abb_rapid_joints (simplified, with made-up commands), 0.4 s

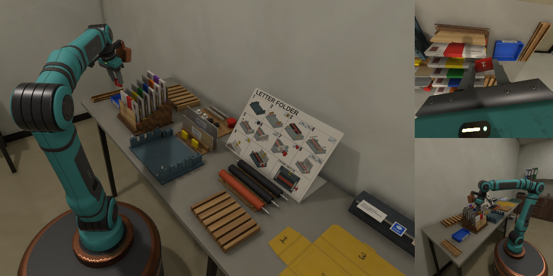R joints -49 -17 110 -8 75 37, 388 333 219, 23 7 -97, -24 97 1, 39. Camera -162 -809 802, 58 56 -59, 72 -69 6
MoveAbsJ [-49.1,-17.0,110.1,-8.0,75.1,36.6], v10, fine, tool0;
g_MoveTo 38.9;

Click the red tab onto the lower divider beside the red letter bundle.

MoveAbsJ [-46.5,-21.5,114.9,-10.9,77.7,50.5], v200, fine, tool0;
g_MoveTo 0.0;
